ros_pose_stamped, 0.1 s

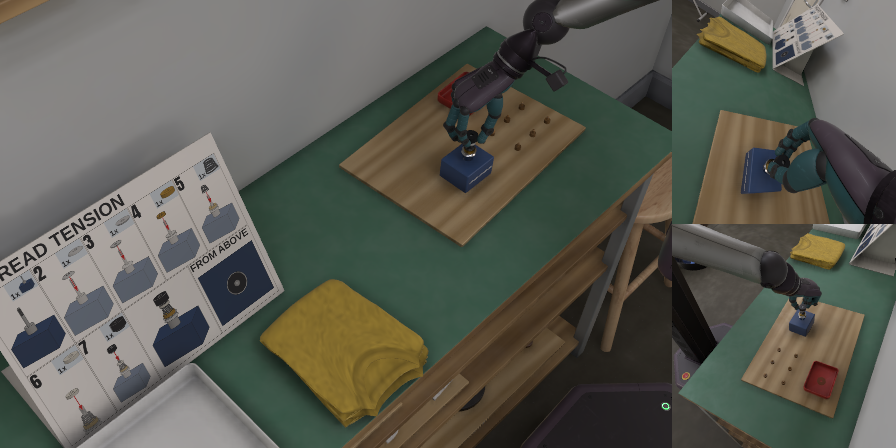R 549 21 111, 0 0 -100, 45 89 0, 14, tips 25 34 124, 24 62 125, 7 66 126, -10 43 56, -22 42 51. Base. Camera -57 991 1186, 45 -46 -76, -72 -69 0
pose: {position: {x: 0.5488, y: 0.0208, z: 0.1112}, orientation: {x: -0.231, y: -0.973, z: -0.002, w: 0.002}}
gripper: {position: 0.0144}
thumb: {thumb_x: 0.0245, thumb_y: 0.0342, thumb_z: 0.1237}
index: {index_x: 0.0239, index_y: 0.0615, index_z: 0.1254}
middle: {middle_x: 0.0071, middle_y: 0.0658, middle_z: 0.1261}
ring: {ring_x: -0.0103, ring_y: 0.0429, ring_z: 0.0558}
little: {little_x: -0.0221, little_y: 0.0418, little_z: 0.0508}
base: {forward: 0.0000, left: 0.0000, turn_left: 0.000}

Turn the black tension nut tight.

pose: {position: {x: 0.5499, y: 0.0190, z: 0.1110}, orientation: {x: -0.228, y: -0.974, z: 0.000, w: 0.001}}
gripper: {position: 0.0532}
thumb: {thumb_x: 0.0176, thumb_y: 0.0072, thumb_z: 0.1237}
index: {index_x: 0.0239, index_y: 0.0835, index_z: 0.1244}
middle: {middle_x: 0.0061, middle_y: 0.0868, middle_z: 0.1251}
ring: {ring_x: -0.0103, ring_y: 0.0399, ring_z: 0.0588}
little: {little_x: -0.0211, little_y: 0.0388, little_z: 0.0538}
base: {forward: 0.0000, left: -0.0001, turn_left: 0.000}
